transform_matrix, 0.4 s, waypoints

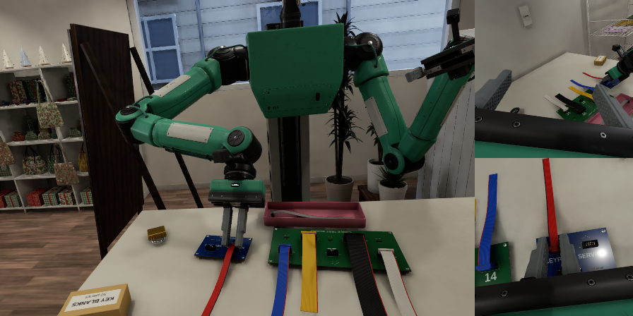R 702 -238 33, 67 -17 -72, -25 -97 0, 16. L 570 216 322, 70 -71 -7, -68 -63 -37, 110. Camera 1208 -198 363, -95 -3 -30, 0 100 -9
right matrix: 0.697 -0.253 0.671 0.702 -0.186 -0.967 -0.172 -0.238 0.692 -0.005 -0.722 0.033; gripper: 0.016
left matrix: -0.221 -0.683 0.696 0.570 -0.310 -0.628 -0.714 0.216 0.925 -0.374 -0.073 0.322; gripper: 0.110

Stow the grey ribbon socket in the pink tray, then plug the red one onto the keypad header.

right matrix: 0.692 -0.253 0.676 0.702 -0.185 -0.967 -0.172 -0.239 0.697 -0.006 -0.717 0.035; gripper: 0.039
left matrix: -0.223 -0.682 0.696 0.570 -0.310 -0.628 -0.714 0.216 0.924 -0.375 -0.071 0.322
